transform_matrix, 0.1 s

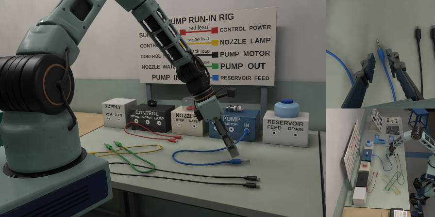R 574 -83 56, 25 -35 -90, -80 -61 1, 30. Base. Camera -185 -524 416, 70 67 -25, 68 -73 -6
matrix: 0.550 -0.796 0.254 0.574 -0.716 -0.606 -0.346 -0.083 0.429 0.009 -0.903 0.056; gripper: 0.030
base: 0.000 0.000 0.000

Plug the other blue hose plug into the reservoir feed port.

matrix: 0.576 -0.773 0.265 0.575 -0.696 -0.634 -0.337 -0.083 0.428 0.009 -0.904 0.031
